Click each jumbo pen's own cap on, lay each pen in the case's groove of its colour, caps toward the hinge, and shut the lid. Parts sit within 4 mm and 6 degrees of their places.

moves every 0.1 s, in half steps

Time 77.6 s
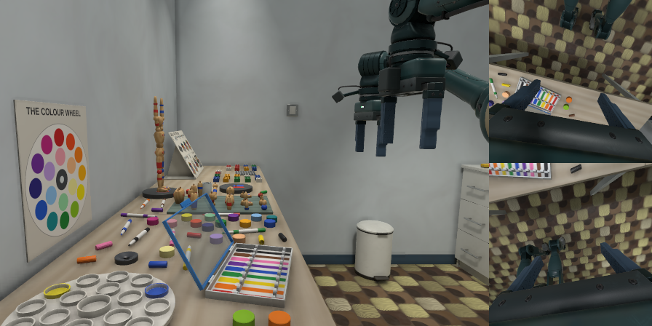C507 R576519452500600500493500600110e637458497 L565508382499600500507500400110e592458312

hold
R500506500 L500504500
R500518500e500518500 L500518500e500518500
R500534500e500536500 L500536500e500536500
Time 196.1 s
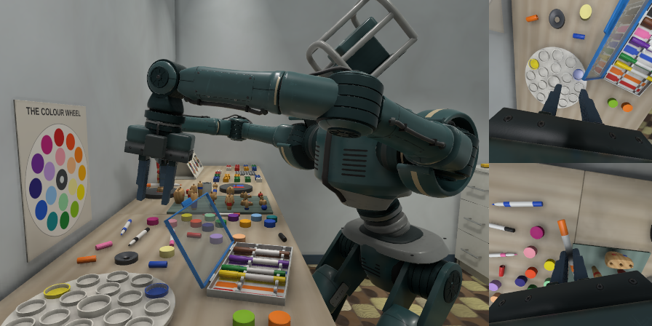C507 R426555521494600500456498590011e490506565 L454535390481598498598519493034e536493371

R539478449504416495500 L451544477458556506500
R541482450504416495500 L452548475458556502500
R540482452502420494500 L453548478459554500500
R536482456502426494500 L458546480460548498500
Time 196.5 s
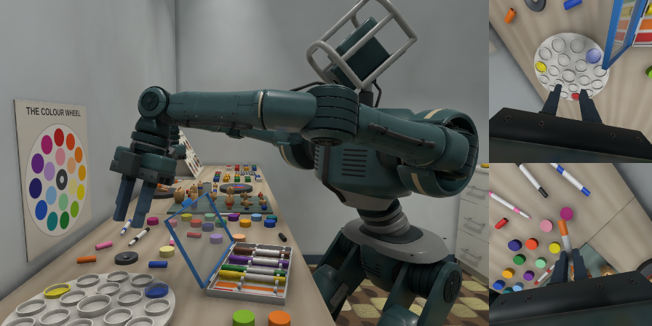C507 R435551510498600500412498547011e489504563 L444545385474594478586511449034e531497378

R527486466500442496500 L468534484468536498500
R518492477500462496500 L479524489479524498500
R508496491501482498500 L490510493489512500500
R503498497500494500500
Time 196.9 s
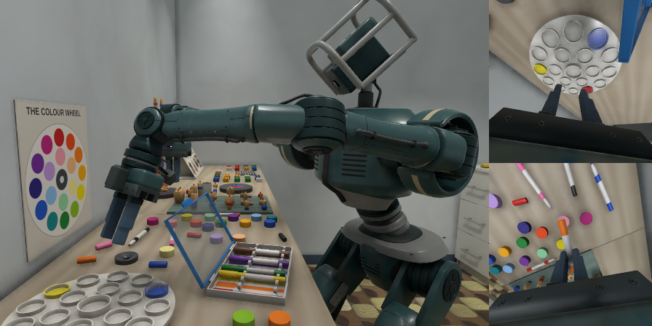C507 R439548505500600500402500518011e487503561 L439551383471590467574500433034e528501383

R500500500
hold
B500501499
B502503492
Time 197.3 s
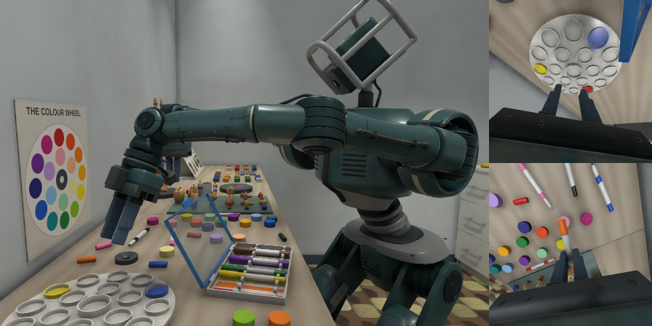C507 R439548505500600500402500518011e488503561 L439551383470590467574500433034e528500383

B507509479
B513515464
B518520450
B521524439
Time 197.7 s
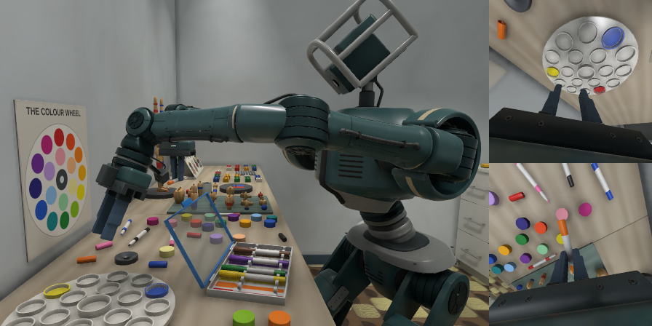C507 R442548511500600500404500527011e496503563 L430550390467590470567500426034e519500381

B524527432
B526529427
B527529427
B525528430
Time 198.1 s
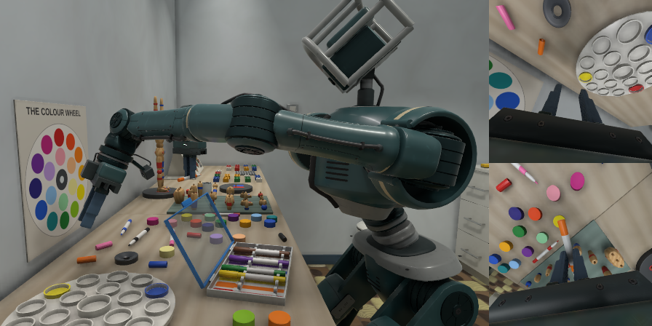C507 R451548524500600500412500547011e514503563 L414551408462590478550500414034e499500381

B523525436
B519521446
B515517457
B509512471
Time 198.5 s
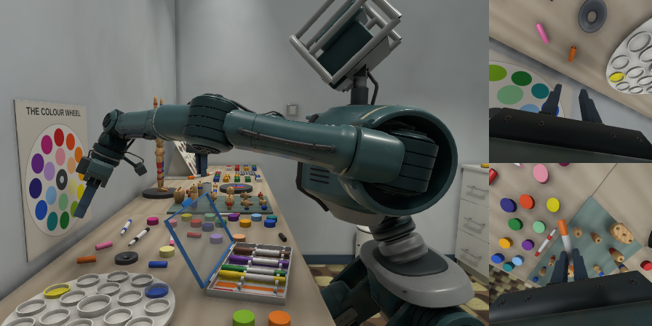C507 R458548533500600500420500560011e528503561 L404551423459590484537500407034e483500384

B504505487
hold
L499500502
hold
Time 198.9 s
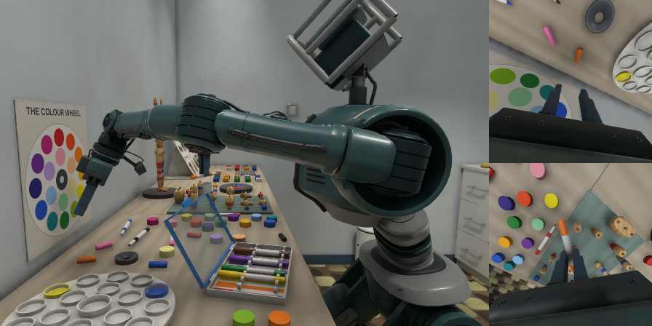C507 R460548534500600500422500563011e530503561 L402551427458590485533500406034e481500384

hold
hold
L501514498502500496500
L504532495503498493500
